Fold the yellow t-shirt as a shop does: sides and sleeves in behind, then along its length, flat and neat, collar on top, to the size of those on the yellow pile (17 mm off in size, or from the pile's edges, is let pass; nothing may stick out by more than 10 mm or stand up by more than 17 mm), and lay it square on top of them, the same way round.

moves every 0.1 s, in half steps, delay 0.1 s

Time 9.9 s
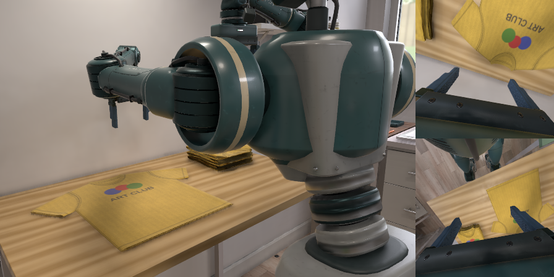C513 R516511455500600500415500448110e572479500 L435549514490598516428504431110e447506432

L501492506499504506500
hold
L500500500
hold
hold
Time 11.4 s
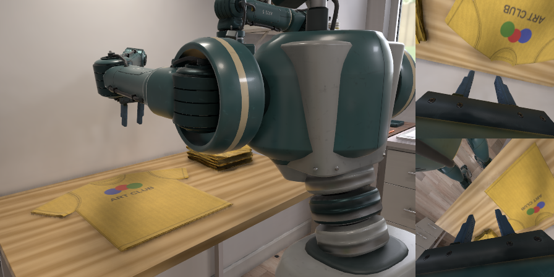C513 R513524454500600500401500489045e573477499 L435553515486598515425500434046e447507432

R493536497500538500500 L498516500
R493538495500538500500 L500516502
R491538496500536500500 L500516502
R491536496500536500500e488512502 L500514500
R493536495500536500500 L498514500
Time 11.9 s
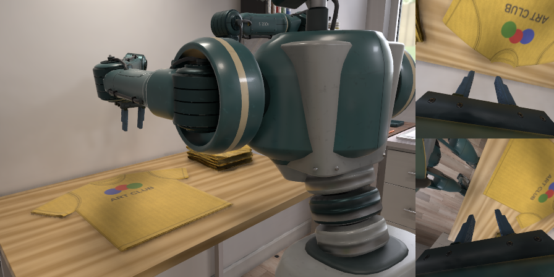C513 R511534453500600500403500522045e570479499 L435557515486598515425500434046e447509432

R493536495500538500500 L498516500
R493536495500538500500 L500516502e499502496
R491534496500536502500 L500516502e499500494
R493534495500536502500 L500516502
R493534495500536500500 L500518500
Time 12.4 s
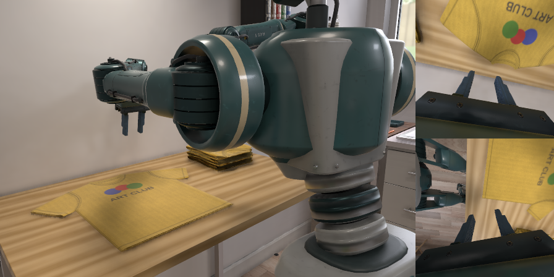C513 R509544452500600500415500553045e567480498 L435561515486598515425500433046e447511432

R493532495500538500500 L500516502
R493534495500538500500 L500516500
R493534495500536500500 L500516500
R493532495500536500500 L500518500
R493530495500538500500 L500518500
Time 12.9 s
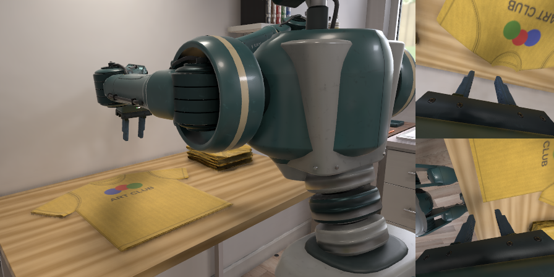C513 R507552451500600500438500578045e563481497 L435565516486598515425500434046e447513432

R493530495500538500500 L500518500
R493530495500536500500 L500516500502502500500
R493532495500536500500e486500490 L500518502
R491530494500536500500 L500518502500500500500
R491530496500538500500 L500518502
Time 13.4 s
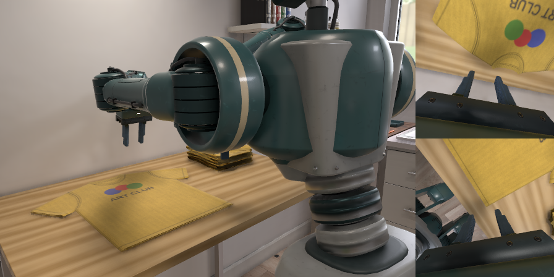C513 R505561449500600500467500595045e559482495 L435570516486598516425500434046e447516432

R493528495500538500500 L500518500
R493530495500536500500 L500520500
R493530493500536500500 L500518500
R493530493500536500500 L498518500
R493528495500538500500 L498520500
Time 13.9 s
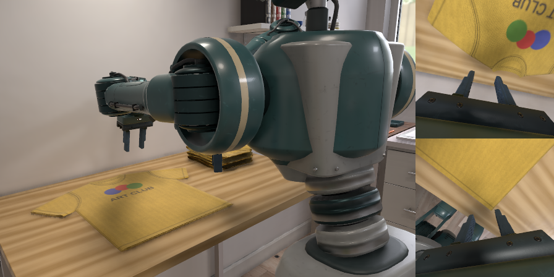C513 R503568448500600500501500600045e555484493 L435575516486598516425500434046e447518432

R493528495500538500500 L500520500
R493528495500536500500 L500520500
R493526493500536502500 L500520500
R493526493502538500500 L500520502
R493526493502538500500 L500520502
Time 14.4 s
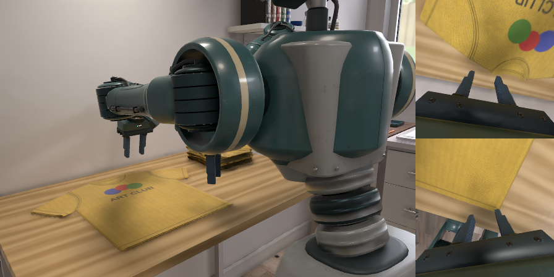C513 R501576446500600500534500594045e550486491 L435580516486598516425500434046e448521433

R493526493500536500500 L500520500
R493526495500536500500 L500522500
R493526495500536500500e483504487 L500522500
R493524493500536500500 L500520500
R495520495500532500500 L500516500
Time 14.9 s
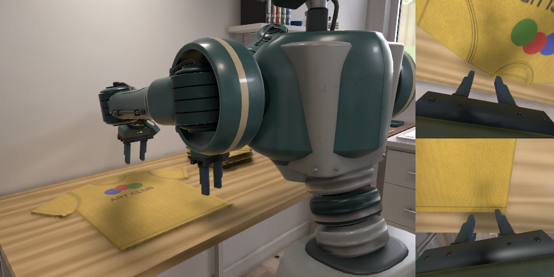C513 R499582445500600500563500578045e545488488 L435586516486598516425500434046e449524433

R495518495500526500500 L500514502
R497514496500520500500 L500512502
R497508496500514500500 L500508500
R498504500 L500504500
hold
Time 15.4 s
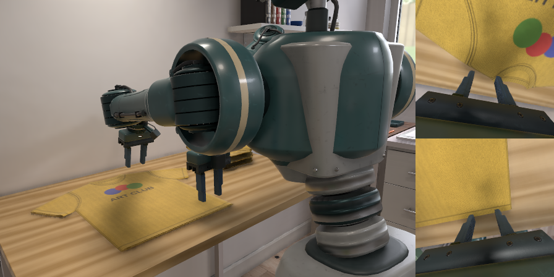C513 R498585444500600500575500566045e543489487 L435588516486598516425500434046e449525433

R500500500
hold
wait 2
R500508500 L500506500
R500516502 L502514500
R498524502 L502520500e502500500
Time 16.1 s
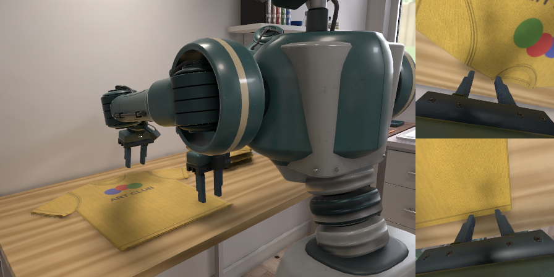C513 R498587444500600500575500567045e543490487 L435589516486598516425500434046e450526433

R498526502 L502522500e504504501
R500524500 L502518500e502504502
R500520500 L504518497e502510500
R500512500
R500504500500502502500 L500504500
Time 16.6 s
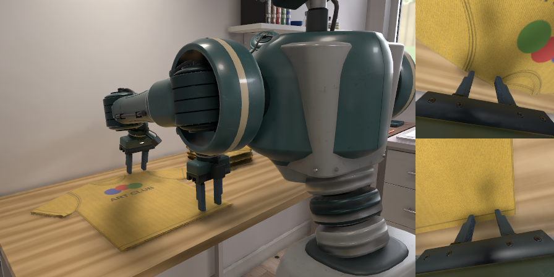C513 R498592444500600500575500567045e541493486 L435594516486598516425500434046e450527434

R500500500
hold
hold
R500502500 L500502500
R500504500 L500504502
R500506500 L498508502
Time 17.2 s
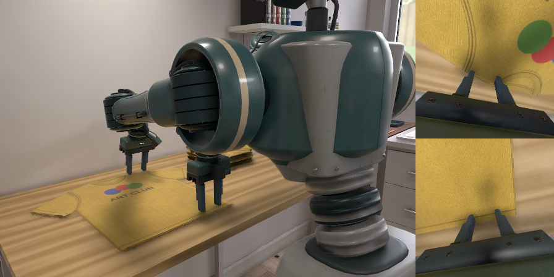C513 R498593444499600500575500566045e541493486 L435594516486598516425500434046e451527434

R500506500 L498508502
R500506500 L500506500
R500506500 L500506500
hold
L498502500500500500497
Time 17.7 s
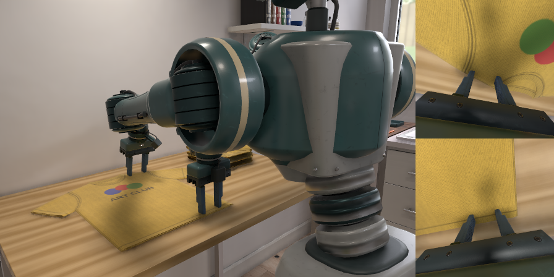C513 R498594444499600500575500566045e541494486 L435596516486598516425500434046e452528434

hold
hold
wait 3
R500504500 L500504500500500500503
L500506502
R500504500 L498508502
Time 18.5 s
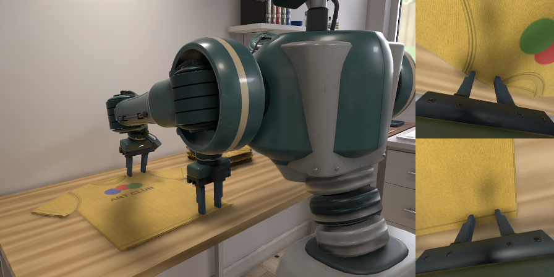C513 R498594444499600500575500566045e541494486 L435596516486598516425500434046e452528435

L498508500500500500497
hold
R500506500
hold
L498510500
hold
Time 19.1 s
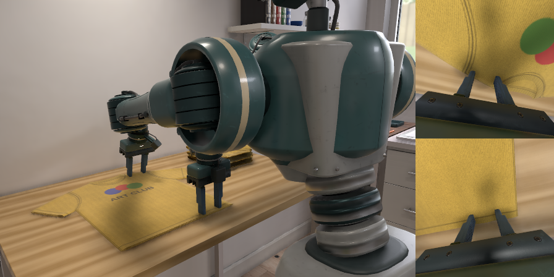C513 R498594444499600500575500566045e541494486 L435596517486598516425500434043e452528435

L500508500500500500503
hold
hold
L498508498498500500497
hold
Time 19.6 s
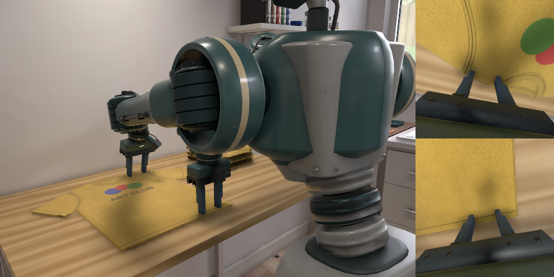C513 R498594444499600500575500566045e541494486 L435596517486598516425500434044e452528435

hold
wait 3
R500504500500500500497 L498508500500500500497
L498510500500500500508
R500506500500500500497
L500508498500500500497
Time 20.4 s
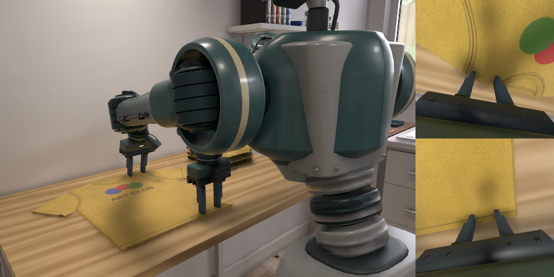C513 R498594444499600500575500566040e541494486 L435596517486598516425500434041e453528435

R500506500500500498497
L500510500498500500497
R500506500500500500497
L500508500500500500497
R500506502500500500497
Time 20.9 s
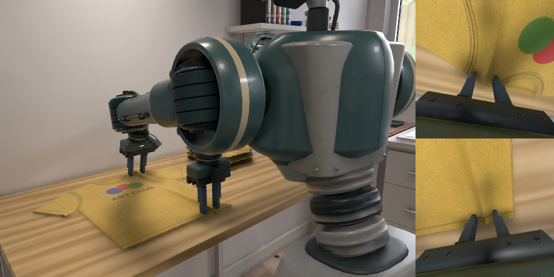C513 R498594444499600500575500566034e540494486 L435596517486598516425500434033e453528435

L498510498500500500497
R502506502500500498497
L498508498498500498497
R500506500500500500497
L500510500500498500497
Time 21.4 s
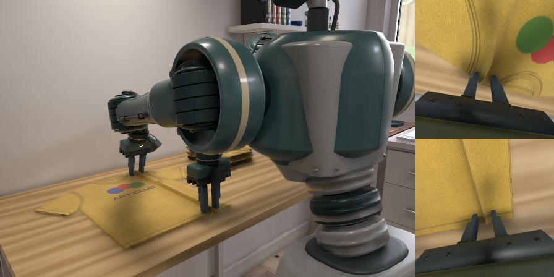C513 R498594444500600500575500566026e541494486 L435596517487598516425500434027e453528435

R500506500500498500497
L500508500500500500497
R500506500500500498497
L500510500500500500497
R502506500500500500497
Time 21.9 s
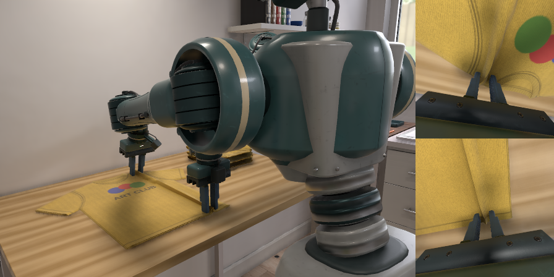C513 R498594444500600500575500566020e540494486 L435596517486598516425500434019e453528435

L500508498498500500497
R502506502500500500497
L500510500500500500497
R500506500500500498497
L500508498500500500497
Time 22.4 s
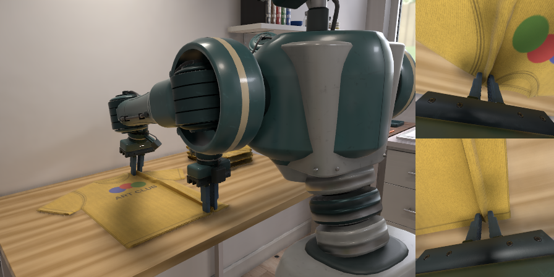C513 R498594444499600501575500566013e540494486 L435596517486598516425500434014e452528435

R500506500500500500497
L498510498498500500497
R502506500500500500497
L500510500500500498497
hold
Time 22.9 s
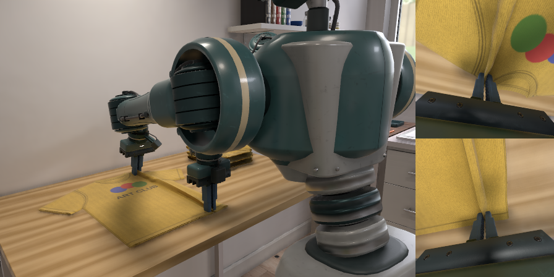C513 R498594444499600501575500566005e540494486 L435596517486598516425500434004e453528435

L500508498
hold
L498510498498500500500
L498510498498500500508
hold
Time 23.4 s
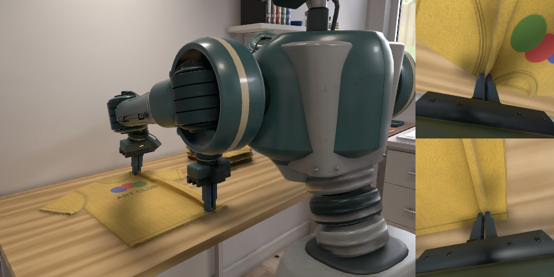C513 R498594444499600501575500566005e540494486 L435596517487598516425501434004e453528435

R500506500 L500508498
hold
hold
L498510500
hold
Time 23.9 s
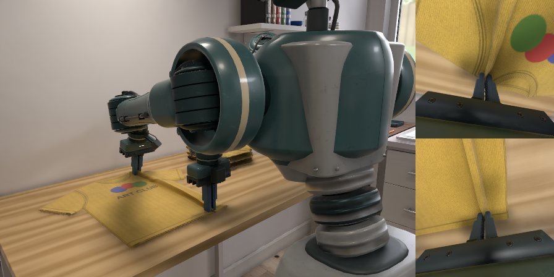C513 R498594444499600501575500566005e540494486 L435596517486598516425500434004e453528435

hold
L500508498
hold
hold
L498510498
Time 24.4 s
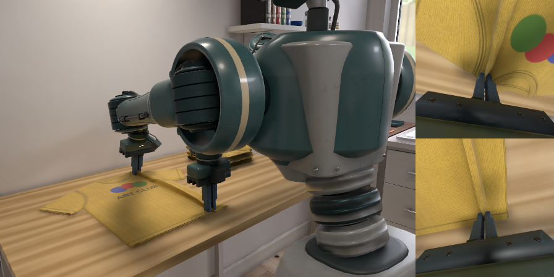C513 R498594444499600501575500566005e540494486 L435596517486598516425500434004e453528435

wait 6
R500502500 L500506498
R500490500e500490500 L500494498e500490500
R500474500e500474500 L498478500e502472500
R502458500500500500497e502460502 L498458500e500460500
R502452500e502456502 L502450500e496456499
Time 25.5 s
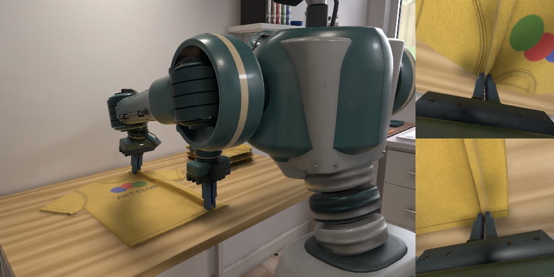C513 R498591444499600500575500566005e541489486 L435593517486598515425500434004e453524435

R500454500e502456502 L502454500e498458498
R500460500500500500508e500460500 L500462500e500460500
R500462500e500462500 L500462500e500462500
R500464500500500500508e500464500 L498464500e500464500
R500464500e500464500 L498464500e500464498
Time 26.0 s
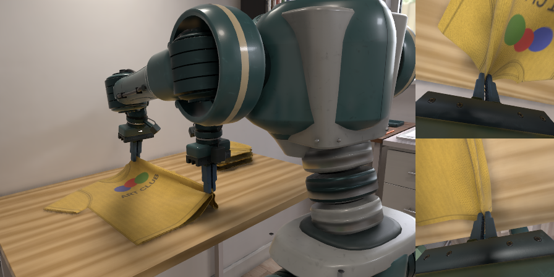C513 R498579444499600501575500566005e541478486 L435582517487598515425500434004e452513435

R500468500e498466500 L500468500e500466500
R500466500e498464500 L500466500e500464500
R500464500e498462500 L500464500e500462500
R500464500e498464500 L500464500e500462500
R500474500e496470499 L500472500e504468501
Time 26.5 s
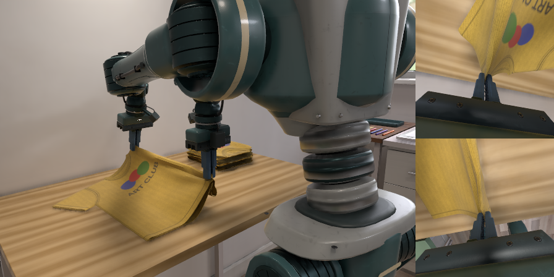C513 R498570444499600501575500566005e541469486 L435572516487598516425500434004e452504435

Re496484499 Le504484501
hold
hold
hold
hold
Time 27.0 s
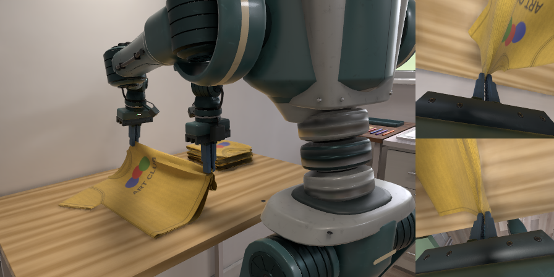C513 R498568444499600501575500566005e540467486 L435570516487598515425500434004e453502435

hold
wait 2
R500494500500500498505 L500494500502500500505
R500488498 L498488498
R498482498499498496500 L493482495
R498480500 L491478494502498498500
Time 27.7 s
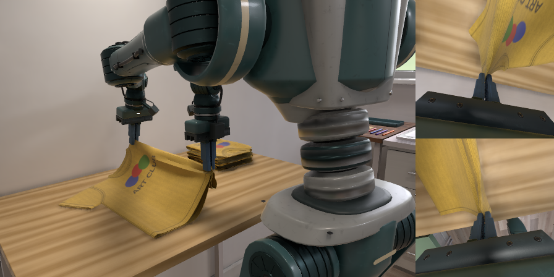C513 R498565444501600500575499566004e541466486 L434568516487598516425501434004e451501434

R498474500502496498500 L488474492
R498470500504494497500 L486470490504496497500
R498464502503494495500 L484464489503494495500
R499462504505492495500 L481462487503492495500
R499458508505490495500 L477458486505490495500
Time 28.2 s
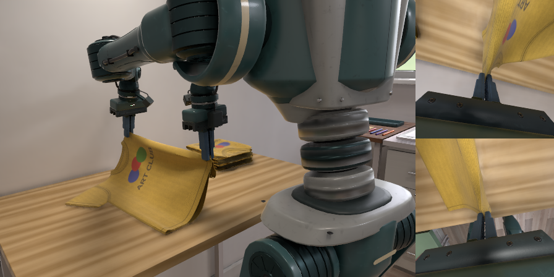C513 R497557445504600503572495570004e542462485 L430560513489598518428505431004e445497429

R500458510505488495500 L475456484505490495500
R501456514503488495500 L472456483505488495500
R501458516503488495500 L473458485505486495500
R502458520505486495500 L470458483505486495500
R504460522505484495500 L470460483503486495500
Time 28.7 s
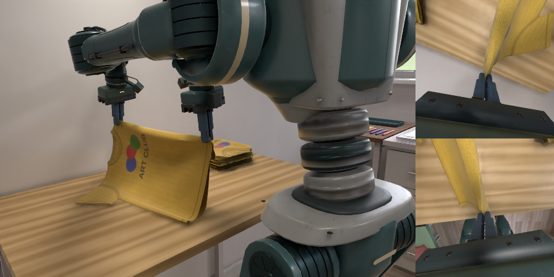C513 R497546448507599508563489577004e545456486 L423548509491597522437511423004e438493423

R504462524506484497500 L470460481506484497500e480480477
R505462526506484497500 L472460483506484497500e480476479
R503464528506484497500 L472462483506482497500
R504464532505482495500 L472466483505482495500
R503462536506480497500 L472464481505480495500
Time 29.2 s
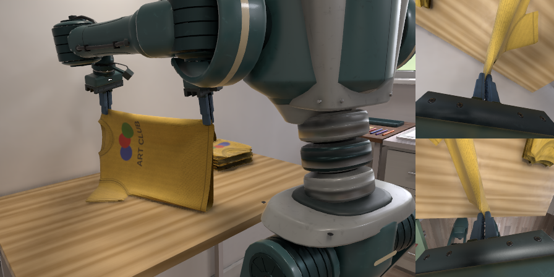C513 R498536455509599514550484585004e550452487 L416538505490596525449517415004e433488417

R504466542508478497500 L470466479506480497500
R503468550508476497500 L467466478506476499500
R500466557506474497500 L463466476506474497500
R496466564506472499500 L463466474508472497500
R493468571506470499500e529488515 L462466472508468497500
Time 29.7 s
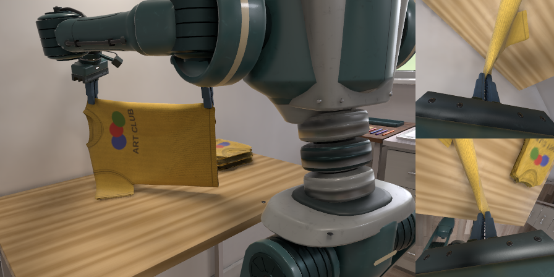C513 R499527469507598521530478593004e558449490 L407529499487595528469523408004e429485410

R490470575508468499500 L464468470506468499500
R486470580508466499500 L466468470506466499500
R483472583506466499500 L468472469506466499500
R478472581506466499500 L472470469506466499500
R474472580508468501500 L474472470506468501500
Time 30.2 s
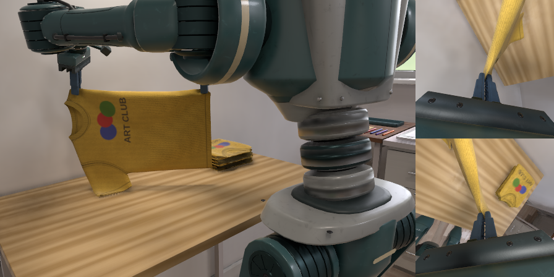C513 R495519489501596527501473596004e564449495 L399521491480594528498528404004e426482403

R472474578508468501500 L478474471506468501500
R471476575506468501500 L483476475506470501500
R470478571506470501500 L485476476506472501500
R470478567507474503500 L490478479506474501500
R469478563507474503500 L492480479506474501500
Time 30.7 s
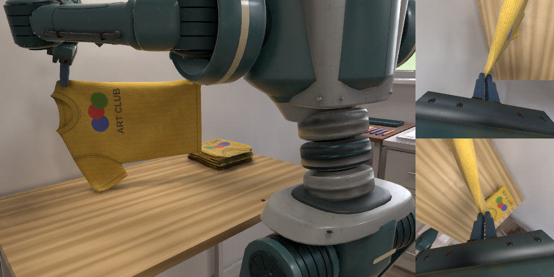C513 R487513509492594532476467591004e566452497 L394515485471592527523534409004e424481398

R469480561507474503500 L494482481506474501500
R468482559507476503500 L495482483507476503500
R466482557507476503500 L497482484507478503500
R465484555507476503500 L500482488507478503500
R465484555507478505500 L500482490507478503500
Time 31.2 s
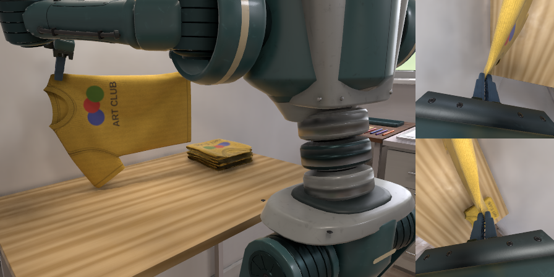C513 R479508524483592534458462582004e563456498 L393510480464590526541540418004e423479394

R465484553507478505500 L500484490507478503500
R466486549507480505500 L502486491505480503500e501488494
R468488545507482503500e478512490 L503488493505480503500
R473490540505484503500 L503490495505484503500
R476490535505486503500 L503492495504486501500
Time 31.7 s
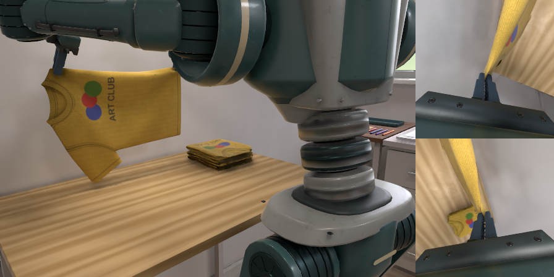C513 R471505536474590535446457572004e557460496 L394507478457587523553545428004e423477393

R479494528505488503500 L503494495502488502500
R482494524505490503500 L504494499502490502500
R485494517502492502500 L502496500502492502500
R490496512 L502498500
R495498505500498502500 L502498500500498502500
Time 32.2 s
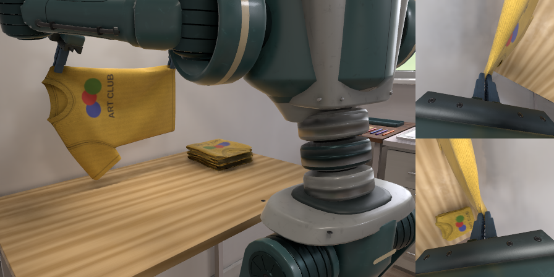C513 R467503542470589535441454566004e552463495 L394506478454586521558547434004e423477394

R498500502
hold
hold
hold
hold
hold
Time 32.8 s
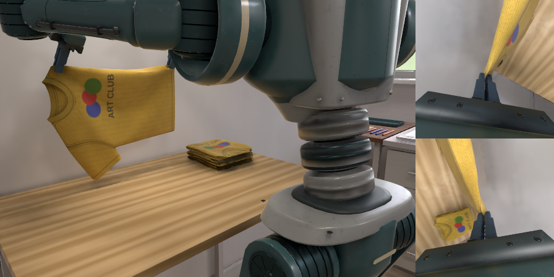C513 R466503542469588535441453566004e553463495 L395505478454586521558547434004e423477394

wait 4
R504504499 L498508498500498498500
R506512497502500500500 L499514496
R507520495 L501522496
R507524493 L507524493
R510528490 L510530490
R515530483 L514530485
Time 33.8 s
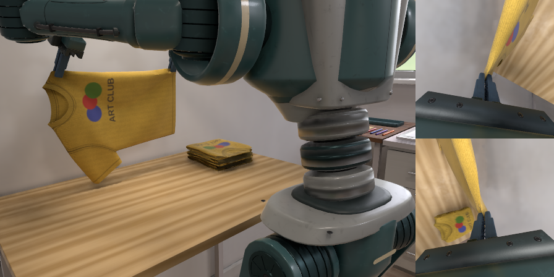C513 R468508541469588536441453566004e556463497 L395510476454586520559547434004e422479392

R520532478 L518532478
R525532471 L523532471
R532532466 L530532466
R535532461 L534534463
R535534461498500498500 L533534461
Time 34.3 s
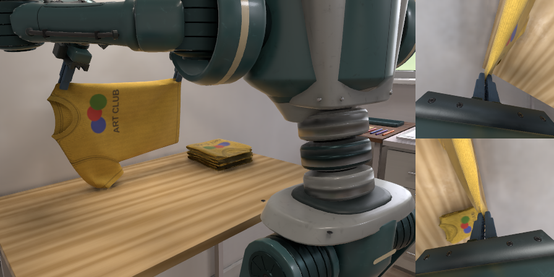C513 R474516534469588536442452566004e566462502 L401518470454586521559547434004e420483384

R533534461 L532536464
R532536464 L530538464
R532538464 L532538466
R532538466 L532538466
R532538466 L530538466500500500500
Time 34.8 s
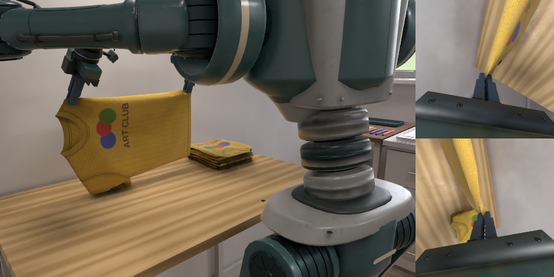C513 R482525524469588535441453566004e574462504 L410528460454586520559547434004e420487375

R532538464e521496504 L530540464
R532538464 L530540466
R532538466 L530538466
R532538466 L530538466
R530540466 L528540466
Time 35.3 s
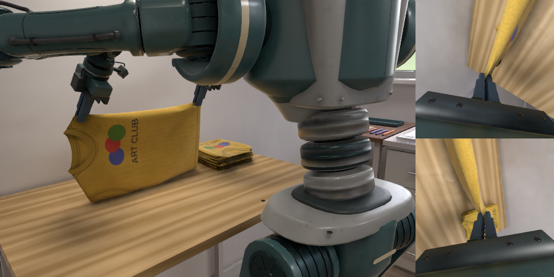C513 R491535515469588536441453566004e578463506 L418538451454586521559547434004e420490368

R528540466 L529542468
R530542466 L529542468
R530540466 L529540468
R530540466 L528542466
R529540468 L529542468
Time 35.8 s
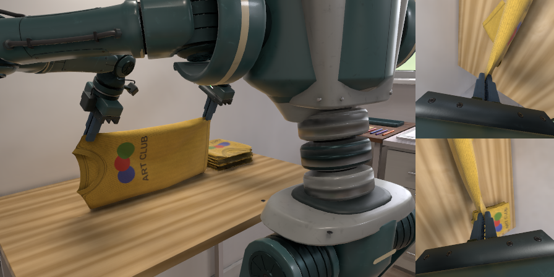C513 R498546507469588536441453566004e581466507 L426548442454586520559547434004e421493362

R529542468e503514504 L529542468e503504485
R531542468e501516504 L529542468
R530542466e499518504 L529542468
R528540466498500500500 L529542468
R528542466 L529542468
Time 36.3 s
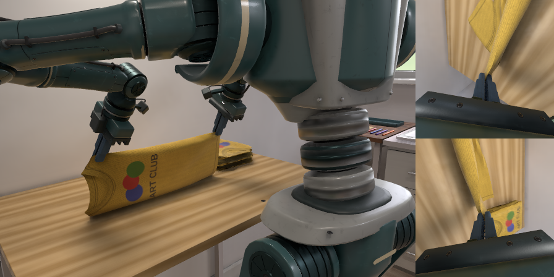C513 R506557498469588536441453566004e581471509 L433560434454587520559547434004e421496359

R531542468 L529542468
R531542468 L529542468
R529540468 L529542468
R529542468 L529544468
R529542468 L527544469
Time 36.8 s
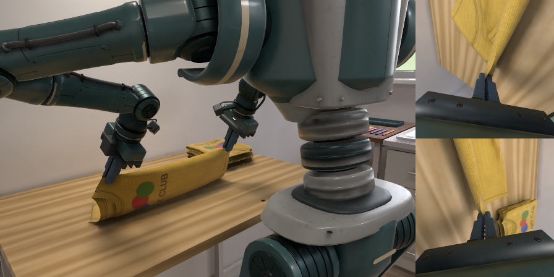C513 R513568490469588535442453566004e581480510 L441570426454587520559547434004e422500358

R528542466 L527542469
R528542466 L529542470502500500500
R529542468e489532498 L529542470
R529540468e491534498 L529542468
R527538469e493536497 L527540469
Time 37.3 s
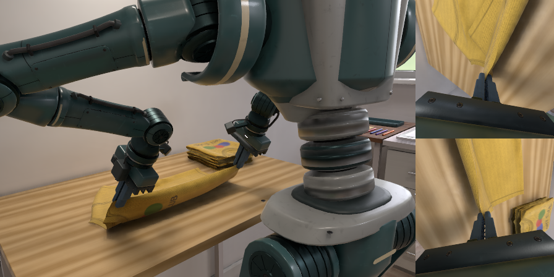C513 R521579482469588535442453566004e579490510 L448581418454586521559547434004e424506358

R527536469 L525536471
R524532473 L524532475
R522528478 L520530476
R517524481 L517524481
R513520483 L515520483
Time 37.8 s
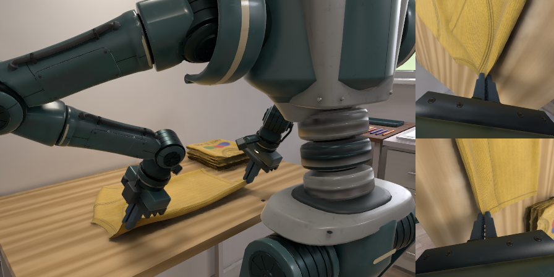C513 R527588475469588535441453566004e578499508 L454590410454586521559547434004e425511358

R512516488 L512516488
R508512490 L508512490
R505506495
hold
hold
